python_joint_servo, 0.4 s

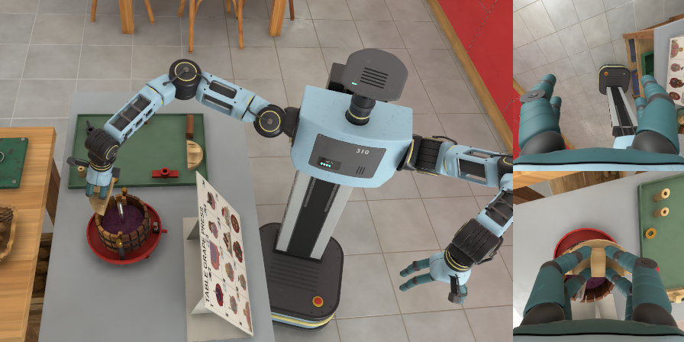R joints 45 108 -56 82 -85 78 -28, 311 -687 206, 1 -17 -98, -99 -12 1, 15, tips 19 -16 130, 19 15 131, -19 15 130, -19 -16 131. L joints 141 37 -123 81 127 -98 125, 489 228 413, 0 0 -100, 0 -100 0, 112, tips 19 66 131, 19 -66 131, -19 -66 131, -19 66 131. Torso joints 736. Base. Camera 1073 -200 1453, -61 -3 -79, -19 97 11
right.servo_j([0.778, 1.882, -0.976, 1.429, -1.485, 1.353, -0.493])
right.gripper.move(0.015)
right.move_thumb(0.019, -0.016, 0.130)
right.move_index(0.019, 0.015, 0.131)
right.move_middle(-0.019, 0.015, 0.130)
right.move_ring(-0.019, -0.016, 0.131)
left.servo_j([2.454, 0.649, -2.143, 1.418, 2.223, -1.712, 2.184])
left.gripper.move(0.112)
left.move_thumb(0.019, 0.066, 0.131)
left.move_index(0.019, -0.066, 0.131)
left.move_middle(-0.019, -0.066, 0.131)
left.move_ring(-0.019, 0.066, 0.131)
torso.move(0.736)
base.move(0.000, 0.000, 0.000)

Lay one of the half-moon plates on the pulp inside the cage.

right.servo_j([0.756, 1.798, -0.940, 1.455, -1.531, 1.326, -0.549])
right.gripper.move(0.000)
right.move_thumb(0.019, -0.004, 0.126)
right.move_index(0.019, -0.004, 0.122)
right.move_middle(-0.019, -0.003, 0.123)
right.move_ring(-0.019, 0.002, 0.123)
left.servo_j([2.456, 0.652, -2.143, 1.421, 2.224, -1.712, 2.186])
